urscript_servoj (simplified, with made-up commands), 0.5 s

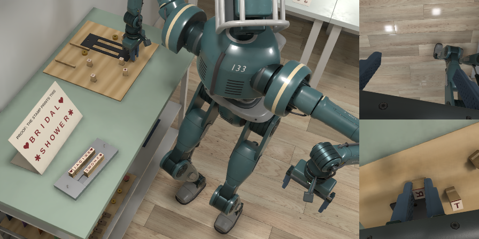R joints 30 128 -115 125 -102 9 -101, 1 -505 38, 1 0 -100, 99 15 1, 17. L joints -40 84 67 120 100 -115 27, 296 433 302, 0 0 -100, 0 -100 0, 110. Torso joints 380. Base. Camera 1044 499 1456, -50 -35 -79, -63 78 5
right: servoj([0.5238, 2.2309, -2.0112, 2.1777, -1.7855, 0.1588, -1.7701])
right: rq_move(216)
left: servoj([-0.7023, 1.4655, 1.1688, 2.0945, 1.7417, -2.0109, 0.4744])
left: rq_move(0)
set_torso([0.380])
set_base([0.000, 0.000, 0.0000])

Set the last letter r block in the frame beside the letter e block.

right: servoj([0.3699, 2.3924, -1.7634, 2.3348, -1.5138, 0.2321, -1.8755])
right: rq_move(255)
left: servoj([-0.7037, 1.4690, 1.1669, 2.0937, 1.7420, -2.0082, 0.4761])
set_base([0.000, 0.000, 0.0002])
